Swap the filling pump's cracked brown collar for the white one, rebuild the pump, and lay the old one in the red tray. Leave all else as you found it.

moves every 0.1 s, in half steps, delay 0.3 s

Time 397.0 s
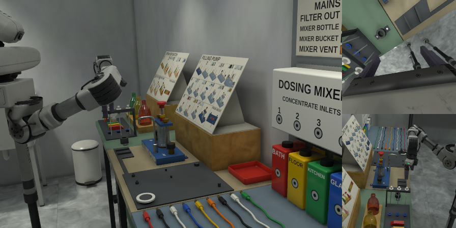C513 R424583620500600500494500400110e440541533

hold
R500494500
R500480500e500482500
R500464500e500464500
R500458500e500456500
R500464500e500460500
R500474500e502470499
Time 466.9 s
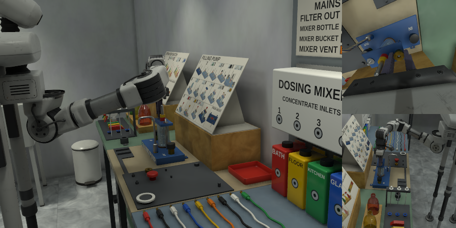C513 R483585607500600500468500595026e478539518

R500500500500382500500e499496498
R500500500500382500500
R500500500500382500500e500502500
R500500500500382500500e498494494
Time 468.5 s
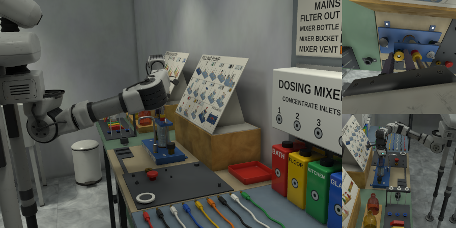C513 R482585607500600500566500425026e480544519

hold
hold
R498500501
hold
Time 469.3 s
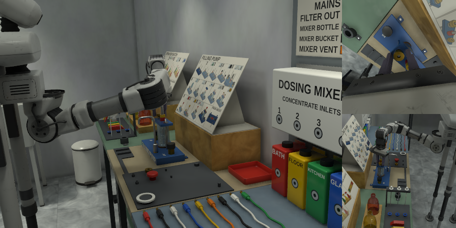C513 R483585607500600500598500478036e480544519

R500500500500610500500
R500500500500612500500
R500500500500612500500
R502500499500612500500
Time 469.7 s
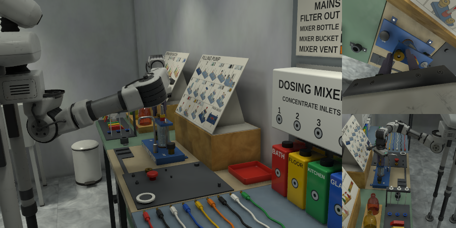C513 R483585607500600500579500439036e479542518

R500500500500612500500
R500500500500612500500
R500498500502612499500e497492497
R500500500500612500500
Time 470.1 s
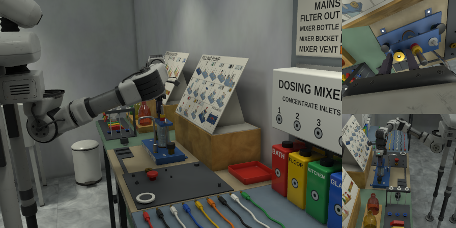C513 R483585607500600500508500400036e478536518

R500500500500612500500e497494499
R500498500500612500500e502506499
R500500500500612500500
R500502500500612500500e500500500
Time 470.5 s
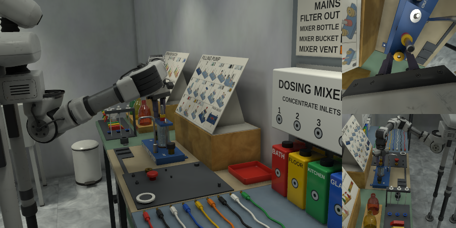C513 R483585607500600500431500428036e476533517

R498500501500612500500e502504499
R500500500500610500500e502502499
R500500500500610500500e502504499
R500500500500612500500e500500500
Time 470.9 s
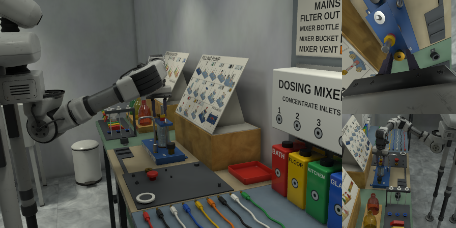C513 R482585607500600500400500503036e476533517

R500500500500612500500e500500500
R500498500500604500464e501504497
R500500500500564500500
R500500500500514500500
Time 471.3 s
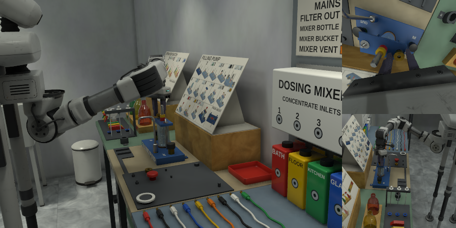C513 R483585607500600500435500576036e477533517

R500500500500454500500
R500500500500410500500
R502500499499392498500
R500500500500388500500
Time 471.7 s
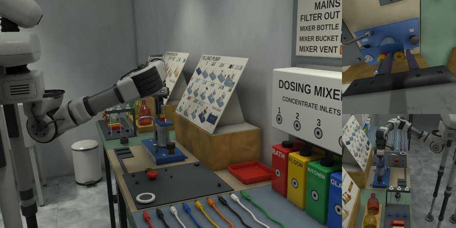C513 R483585607500600500463500593029e477534517

R500500500500388500500
R500500500500388500500
R500500500500388500500
R500498500500390500500e502508499
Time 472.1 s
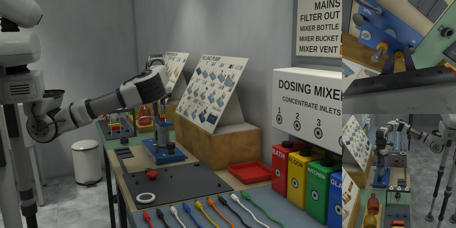C513 R482585607500600500407500538025e478539518

R500498500500390500500e498492501
R500498500500388500500
R500498500500388500500
R500498500500388500500e498494501
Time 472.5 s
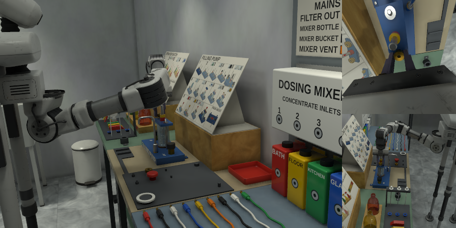C513 R483585607500600500410500457025e480543518

R500498500500388500500
R500498500500388500500e501506497
R500498500500388500500e499496498
R500498500500390500500e497488497
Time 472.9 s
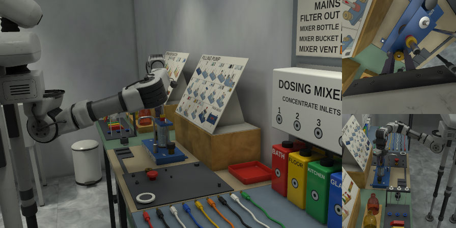C513 R483585607500600500471500404025e480543519

R500498500500390500500
R500498500500388500500
R500500500500388500500
R500500500500396500500
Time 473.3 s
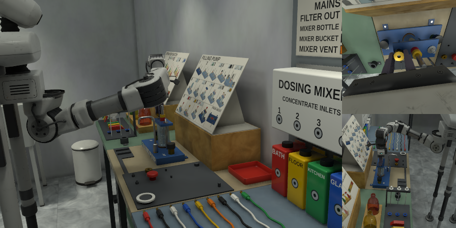C513 R483584607500600500551500414025e479542518

R500500500500434500500
hold
hold
hold
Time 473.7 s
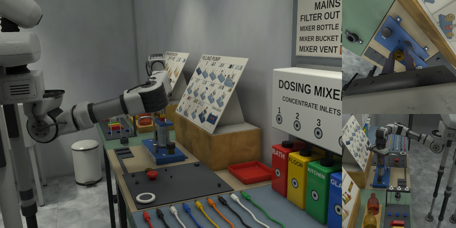C513 R483584607500600500597500475025e480547519

R500476500499504498500
R500452500500508500500
R498434501500512500500
R501426497500514500500
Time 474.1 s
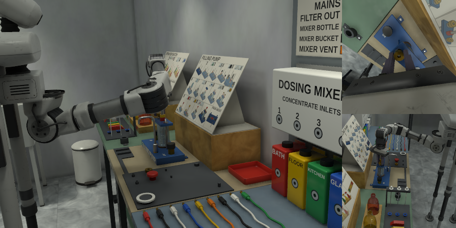C513 R483584607500600500598500478025e481547520

R503434486500518500500
R507450472500520500500
R513472453500524500500
R519490434500528500500
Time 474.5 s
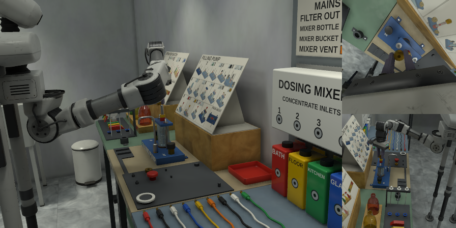C513 R483569606500600500595500469025e479540521

R526498412500534500500
R529502396500540500500e481492400
R530514389498546501500e466476389
R531528391498548501500e462484393
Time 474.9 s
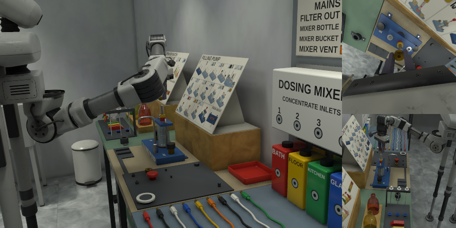C513 R486564595500600500587500451025e477536513

R530550400500550500500e467510403
R526572412500552500500e473530414
R521592429501550502500e476536428
R516602443501548502500e482542443
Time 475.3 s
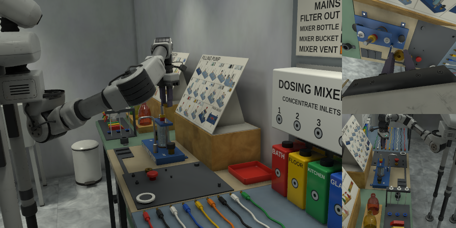C513 R493568571501600500566500424025e471534490

R514608450500546500500
R514610455500544500500
R511610460500538500500
R507606468500532500500
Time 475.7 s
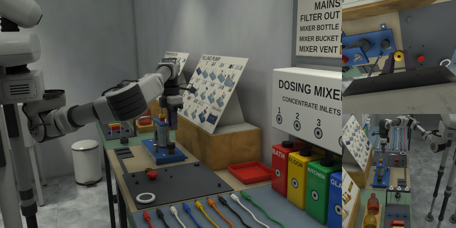C513 R497589556500600500533500406025e466541474

R506590481500522500500
R503570490500510500500
R501546497
R500524500499500498500
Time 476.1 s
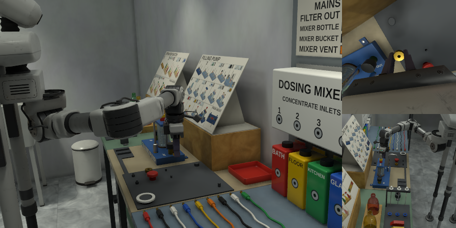C513 R499613548500600500507500400025e464552466

R500510500
hold
hold
R500500500500500500511
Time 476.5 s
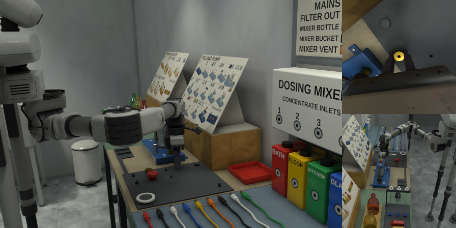C513 R499621548500600500504500400025e464557465

hold
hold
hold
hold
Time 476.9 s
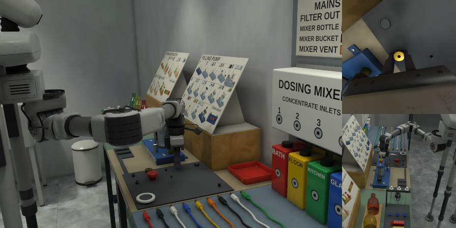C513 R499621548500600500504500400025e464557465

hold
R500488500500504500500
R500468500500514500500
R498440507500528500490
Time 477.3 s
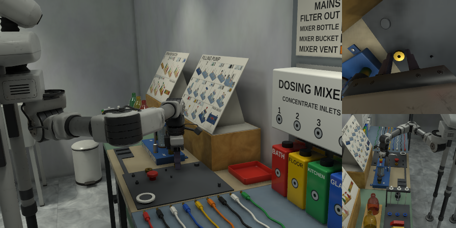C513 R499621548500600500504500400036e464557465

R495414517500546500500
R492398526500562500500
R489392536500576500500
R486392545500582500500
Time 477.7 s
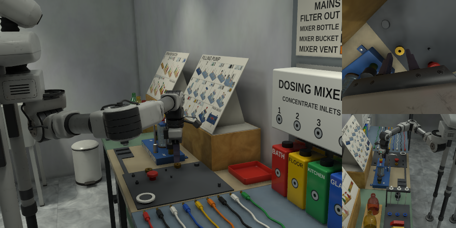C513 R499612549500600500489500401036e463553465

R486394550501584502500
R483402559501580502500e505434556
R481412573500572500500e517458566
R476428587500558500500e523468577
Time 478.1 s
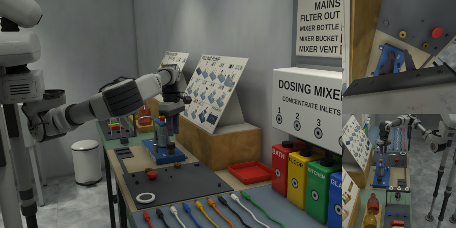C513 R496589557501600500437500422026e464539472

R474448599500542500500e532486588
R473468601500528500500e531496593
R473486601500514500500e524496589
R477496583
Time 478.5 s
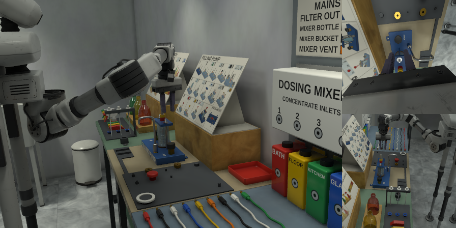C513 R492571574500600500408500461026e467527486

R483500559
R493500532502500499500
R498500511
hold
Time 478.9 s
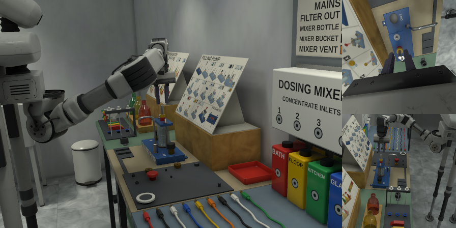C513 R487568593500600499405500470026e472526505

hold
hold
hold
hold
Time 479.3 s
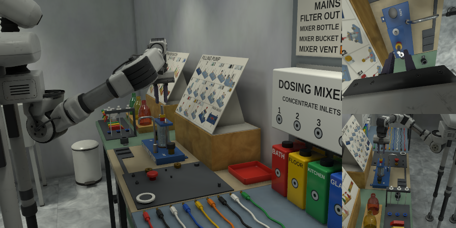C513 R486568596500600500404500470026e473526509

hold
R501514502500500500496
R501528502
R500540500
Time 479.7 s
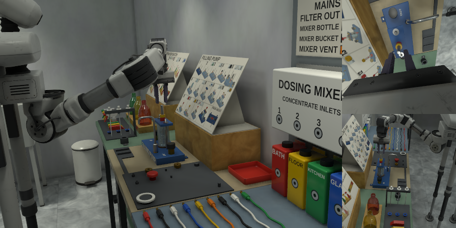C513 R486568596500600500404500470026e473526508

R500542500
R500534500
R500524500
R500514500
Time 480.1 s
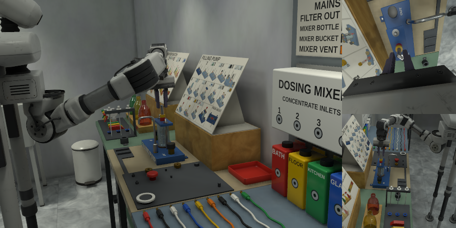C513 R486574596500600500405500470022e473528508

hold
hold
R500500500500500500478
hold
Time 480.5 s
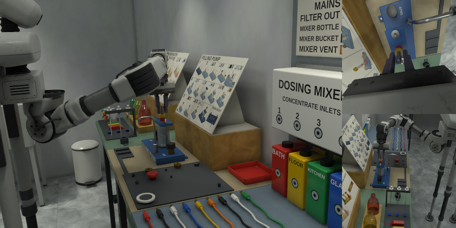C513 R486579596500600500405500470022e474530507

hold
hold
hold
hold
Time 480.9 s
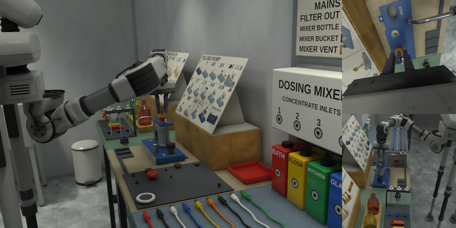C513 R486579596500600500405500470022e475531507

hold
hold
R500480500
R500460500
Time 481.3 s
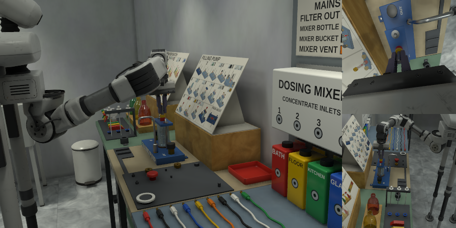C513 R486579596500600500405500470011e475531507

R500446500
R500440500
R500436500
R499436498
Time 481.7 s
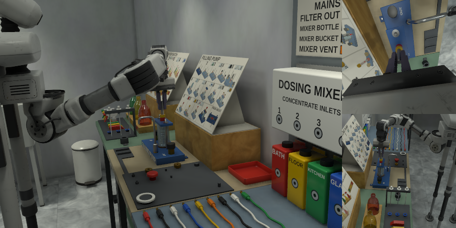C513 R486573596500600500404500470011e474529508

R504440488
R511448473
R519464457
R523482445
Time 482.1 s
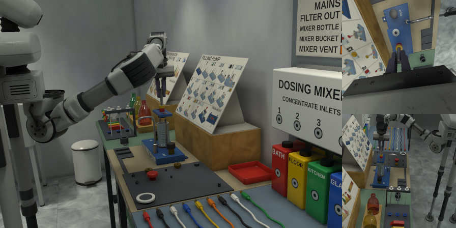C513 R486560596500600500405500470011e471523509

R529494432
R531502421
R534510416
R534518418
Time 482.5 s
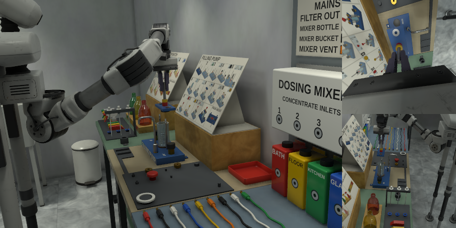C513 R491554586500600500404500470011e469521504

R534528422
R529536428
R525540438
R523542447
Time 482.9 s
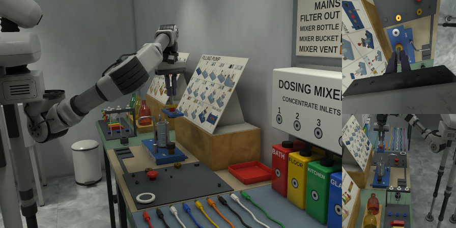C513 R498557568500600500404500470011e467525489

R521542452
R519542453
R518542455
R518542455
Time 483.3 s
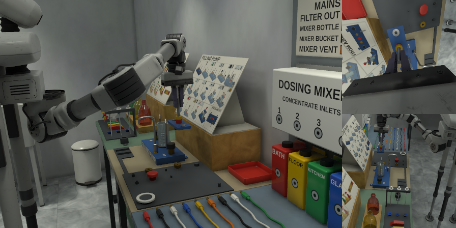C513 R503566555500600500404500470011e465531478

R518544455
R518542455
R520542455
R519542457
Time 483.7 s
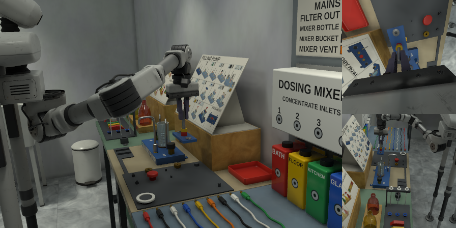C513 R507576545500600500404500470011e463538470

R516542462
R512542468
R508542476
R507542483
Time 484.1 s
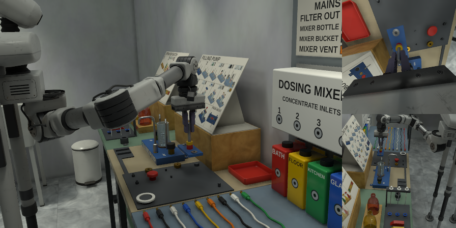C513 R511585535500600500404500470011e460544464

R505542490
R502538495
R501530497
R500518500
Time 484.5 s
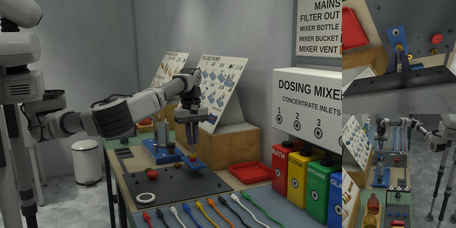C513 R513595530500600500404500470011e458549460

R500508500
hold
hold
R500502500500500500511
